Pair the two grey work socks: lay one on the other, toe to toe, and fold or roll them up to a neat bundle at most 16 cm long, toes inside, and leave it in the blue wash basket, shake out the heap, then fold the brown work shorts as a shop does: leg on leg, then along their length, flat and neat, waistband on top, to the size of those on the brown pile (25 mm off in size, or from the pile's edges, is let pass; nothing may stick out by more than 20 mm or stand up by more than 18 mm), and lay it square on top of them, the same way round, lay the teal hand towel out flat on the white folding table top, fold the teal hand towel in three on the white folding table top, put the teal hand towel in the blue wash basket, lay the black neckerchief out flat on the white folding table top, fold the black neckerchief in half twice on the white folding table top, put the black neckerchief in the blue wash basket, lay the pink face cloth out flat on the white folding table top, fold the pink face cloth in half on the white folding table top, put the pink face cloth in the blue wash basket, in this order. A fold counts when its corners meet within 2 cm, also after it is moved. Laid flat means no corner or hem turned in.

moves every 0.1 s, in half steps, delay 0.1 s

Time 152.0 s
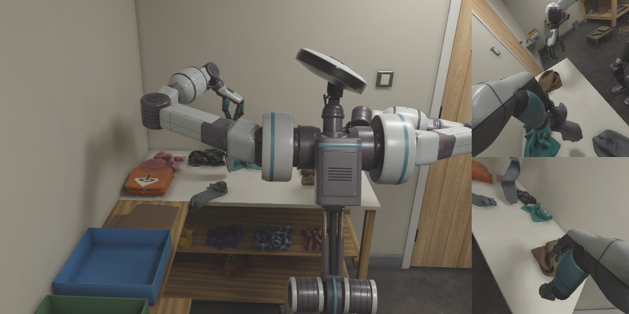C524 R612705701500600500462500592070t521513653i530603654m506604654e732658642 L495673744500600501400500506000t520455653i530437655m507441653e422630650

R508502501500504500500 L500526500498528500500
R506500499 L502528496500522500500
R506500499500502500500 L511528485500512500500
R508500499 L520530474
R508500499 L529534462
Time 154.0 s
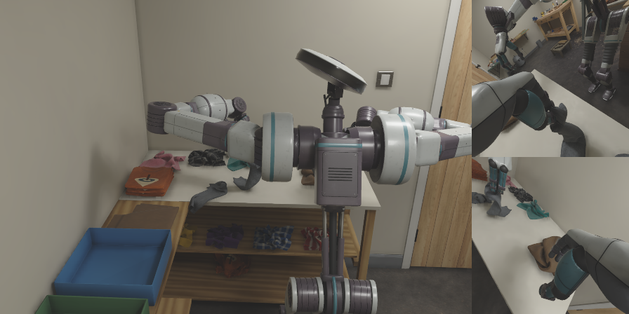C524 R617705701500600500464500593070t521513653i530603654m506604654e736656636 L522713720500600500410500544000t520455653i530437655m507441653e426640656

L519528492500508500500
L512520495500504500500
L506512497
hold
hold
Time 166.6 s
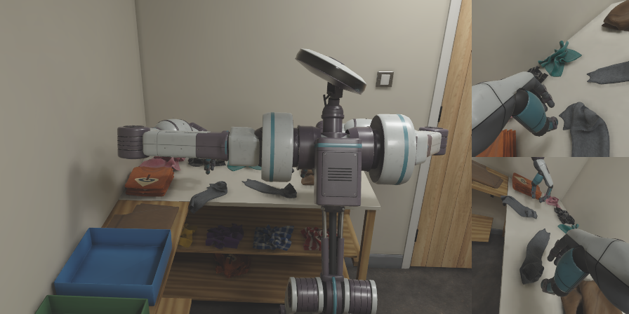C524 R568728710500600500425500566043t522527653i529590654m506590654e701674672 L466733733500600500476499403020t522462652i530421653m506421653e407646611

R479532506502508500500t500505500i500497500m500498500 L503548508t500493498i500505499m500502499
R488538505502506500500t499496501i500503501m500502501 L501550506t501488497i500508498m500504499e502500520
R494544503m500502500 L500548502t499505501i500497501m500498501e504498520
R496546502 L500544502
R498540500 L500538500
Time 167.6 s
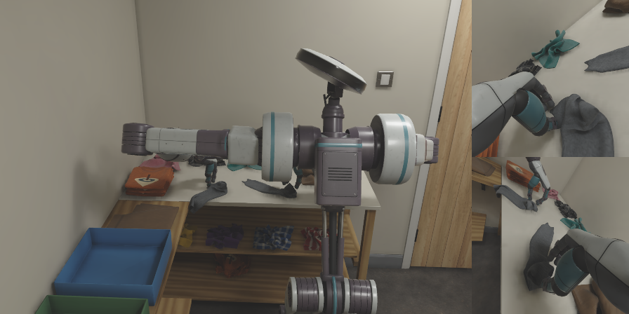C524 R565742711500600500428500569045t521525653i529591655m506591654e697683672 L466749735499600500476500403026t521465653i530419655m506419654e408647618

Rt500502500i500498500m500499500
Rt500505500i500495500m500495500
Rt500505500i500494500
Rt500504500i500494500m500495500
Rt500504500i500494500m500495500
Ri500494500m500495500
Rt500504500i500494500m500495500
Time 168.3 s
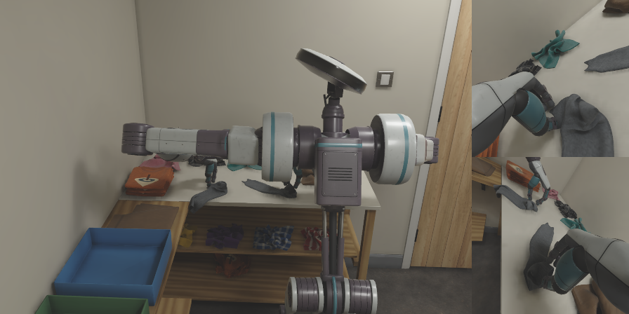C524 R565742711500600500428500569030t521532653i529582655m506583654e697683672 L466749735499600500476500403026t521465653i530419655m506419654e408647618

Rt500504500i500494500m500495500
Rt500504500i500494500m500495500
Rt500504500i500494500m500495500
Rt500504500i500494500m500495500
Rt500505500i500494500m500495500
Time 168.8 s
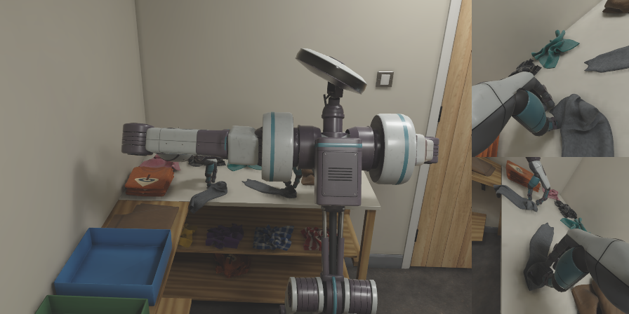C524 R565742711500600500428500569016t522537653i529572655m506576654e697683672 L466749735499600500476500403026t521465653i530419655m506419654e408647618

Rt500505500i500494500m500495500
Rt500505500i500493500m500495500
Rt500505500i500493499m500495500
Rt500505500m500495500
Rt500505500i500496499m500495500
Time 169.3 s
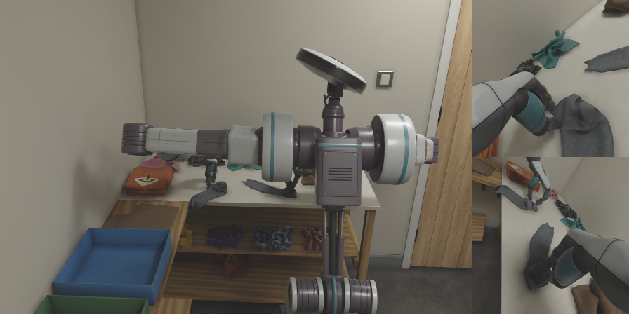C524 R565742711500600500428500569001t522544654i529563655m506568655e697683672 L466749735499600500476500403026t521465653i530419655m506419654e408647618

Rt500502499m500495500
Rt500504499m500498500
Rt501515495i500489496m500497498
Rt503527490i499482492m500494496
Rt504535485i498476489m501491495
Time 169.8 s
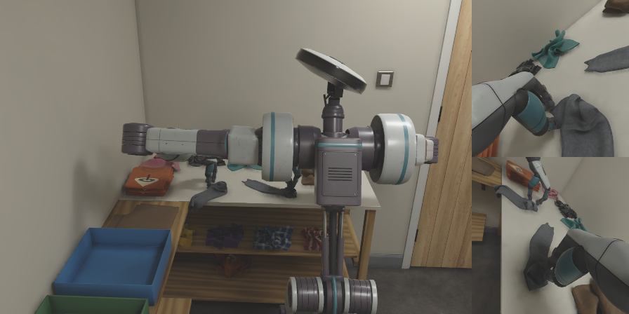C524 R565742711500600500428500569000t521547653i530562655m506561653e697683672 L466749735499600500476500403026t521465653i530419655m506419654e408647618

Rm501494496
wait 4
Rt507528488
hold
hold
hold
Rm500493497
hold
hold
hold
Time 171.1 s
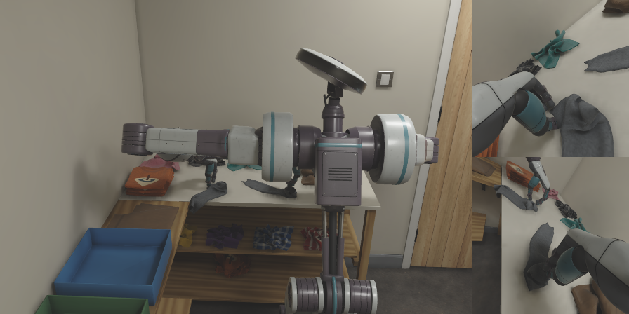C524 R565742711500600500428500569000t518552652i531560654m505561652e697683672 L466749735499600500476500403026t521465653i530419655m506419654e408647618

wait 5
R506500499500504500500
R512498497500508500500
R522496496500514502500
R528496497500520502500e519500486
R536498497500524500500
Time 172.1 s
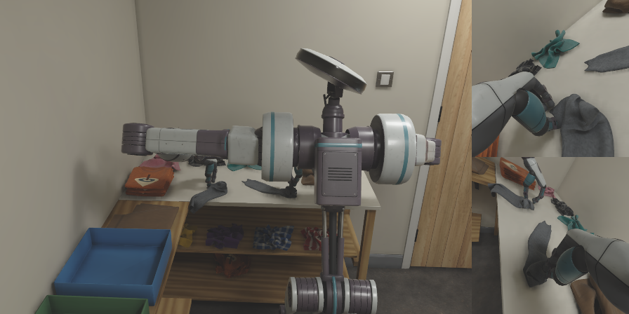C524 R569742711499600500435500576000t518552651i531560654m505561652e700684669 L466749735500600500476500403026t521465653i530419655m506419654e408647618

R539496495500526500500
R543498496500528500500
R543502496500528500500
R540506498500526498500
R540508498500524498500
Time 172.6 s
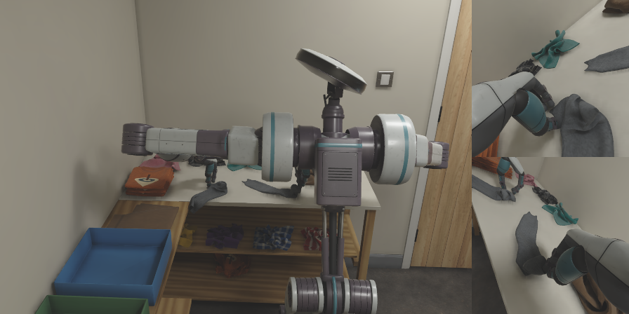C524 R579742710499600500454499589000t518553651i531559654m505561653e705687663 L466748735500600500476500403026t521465653i530419655m506419654e408648618

R540512498500522500500e520504480
R540514498500522500500
R540514498498524500500
R540514498500524498500m501492496
R541516496500524498500
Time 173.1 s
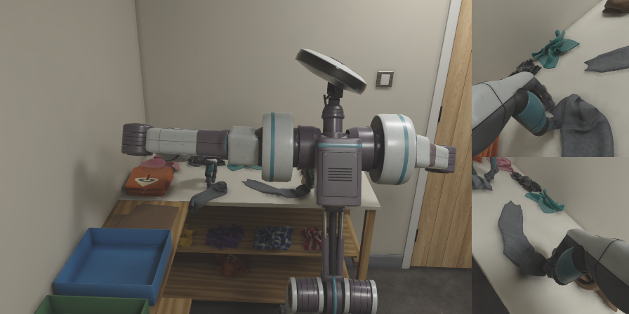C524 R590745709499600500474500597000t517553651i531559654m505561653e710689658 L466748735500600500476500403026t521465653i530419655m506419654e408648618

R540516498500522500500
R536514497500520500500e514502481
R532512499500518498500
R522508498500514498500
R516508497500508500500
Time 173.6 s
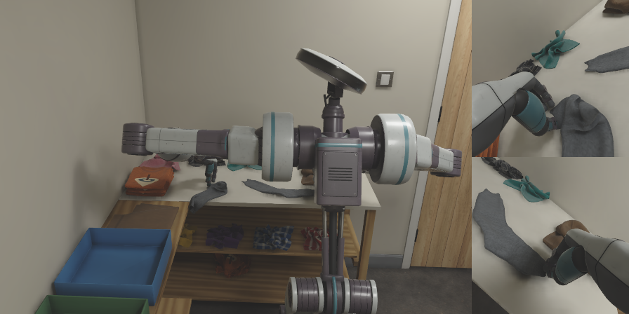C524 R599748708500600500491500600000t517553651i531559654m505561653e713691653 L466749735499600500476500403026t521465653i530419655m506419654e408647618

R508504499500504500500
hold
hold
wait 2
Rt507524489i498483492m501494497 L502502498
R500504500t505507496i499499498m501506500 L504504496
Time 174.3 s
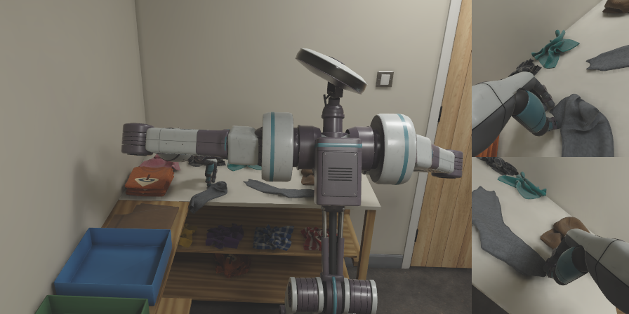C524 R600749708500600500493500600000t517553651i531559654m505561653e714691652 L466749735499600500476500403026t521465653i530419655m506419654e408647618

Rt504482502i501522502m499523503 L504506496
R498506500t505470503i501530501m500528502 L504504498
Rt504470503i501527501m501521501 L502502498
Ri499517499m501512499
Rt500494500
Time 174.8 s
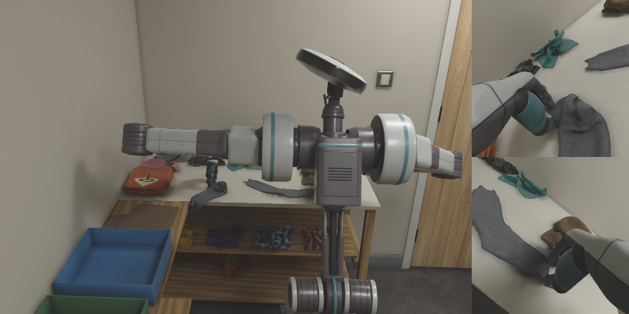C524 R599750708500600500493500600043t522526654i531588655m506590655e714692652 L467750734499600500476500403026t521465653i530419655m506419654e408648618

Ri499503500
hold
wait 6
L500502500
L500504500
L500506500
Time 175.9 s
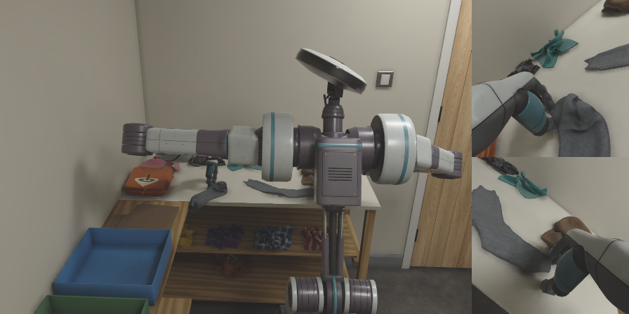C524 R599750708500600500493500600051t522522654i530593655m506594654e714692652 L467750734499600500476500403026t521465653i530419655m506419654e408648618

L500506500
L500506500
L500506500
hold
hold
R500500502
Lt501500501
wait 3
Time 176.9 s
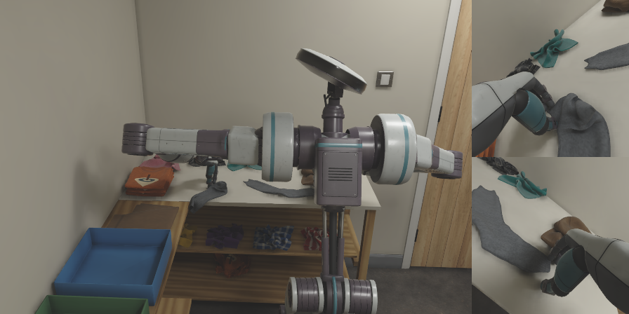C524 R599750708500600500493500600051t522522654i530593655m506594654e714691652 L467750734499600500476499403026t521465654i530419654m506419654e409648619

Lt501496500i500503500m500503500
Lt501494500i500504500m500505500
Lt500493499i500505500
L500504500t500493499i500505500m500505500
Lt500494499i500505500m500505500
Li500505500m500505500
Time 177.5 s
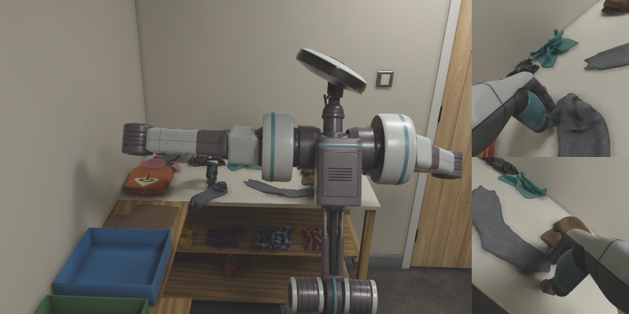C524 R599750708500600500493500600051t522522654i530593655m506594654e714692652 L467750734499600500476500403012t521458653i530425655m506426654e409648619

L498506500t500497500i500506500m500505500
Lt500497500i500506500m500505500
Lt500497500i500507499m500505500
Lt500496500i500507499m500505500
Lt500496500i500507499m500505500
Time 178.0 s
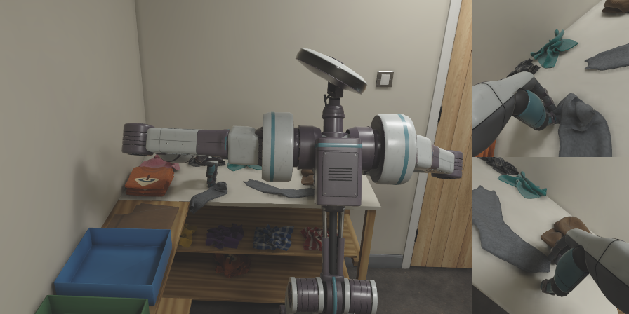C524 R599750708500600500493500600051t522522654i530593655m506594654e714691652 L467750734500600500476500403001t521454653i530432655m506434655e409648619

Lt500495500m500505500
Lt500498499i500504499m500501499
Lt501485495i499512496m501505497
Lt503473490i499520492m501509495
Lt504466485i498525489m501511495
L500504498
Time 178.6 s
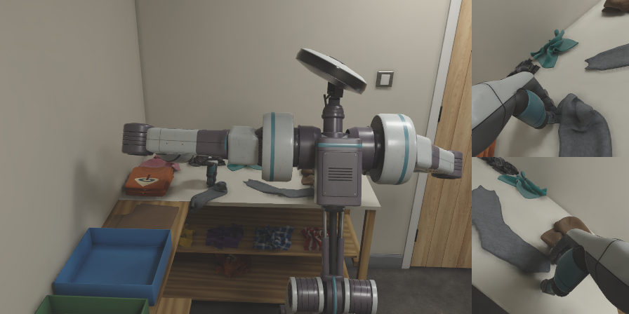C524 R599750708500600500493500600051t522522654i530593655m506594654e714691652 L467750734500600500476500403000t520450653i531434656m506441652e408648619

hold
L500506498
hold
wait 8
R500494500 L496498502
R500484500 L492488503
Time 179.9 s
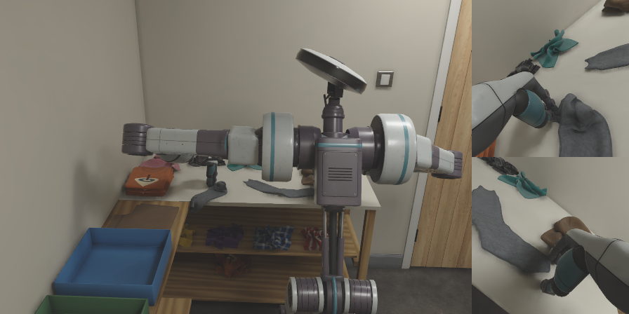C524 R599749708500600500493500600051t522522654i530593655m506594654e714691652 L467750734500600500476500403000t519448652i533435655m506441653e408648618

R500472500 L487474509
R500466500 L485462511
R502458500e503478510 L485452513
R502454500e503474512 L487448513
R502452498500496500500e507472509 L493444513
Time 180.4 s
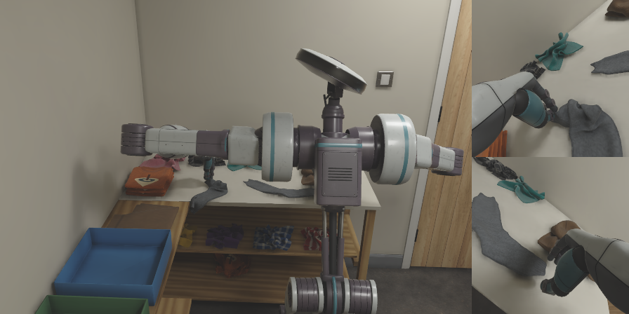C524 R600740708500600500493499600051t522522654i530593655m506594654e714687654 L463740737500600500476500403000t519448652i533435655m506441653e408647616

R503454494498490500500e512472503 L499444512
R507454491500488500500e516470495 L507444509
R511454485500486500500 L511444509
R514456479500484500500 L517444510
R516458475498484500500 L519446508
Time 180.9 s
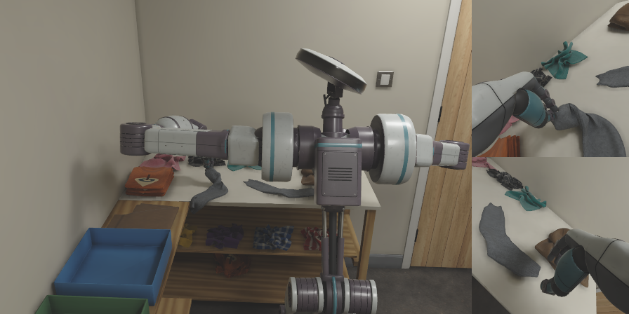C524 R602728705500600500482500598051t522522654i530593655m506594654e719679652 L465726739500600500476500403000t519448652i533435655m506441653e408645615

R516462473498488500500 L524450506
R514466475500490500500 L522456506
R512476481500490500500 L520466504
R509484487 L516476501
R507492493
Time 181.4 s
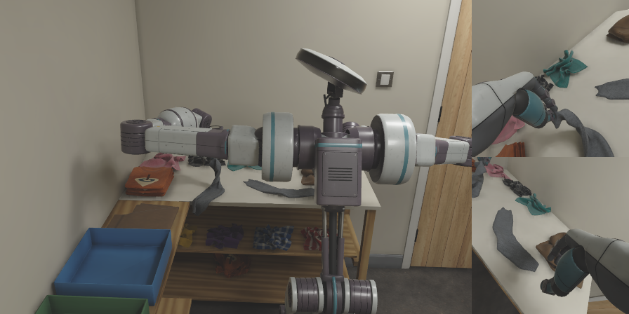C524 R605720700500600500473500596051t522522654i530593655m506594654e725674647 L470715740500600500476500403000t519448652i533435655m506441653e408644616

L502496502
hold
R498500502500498500500
hold
hold
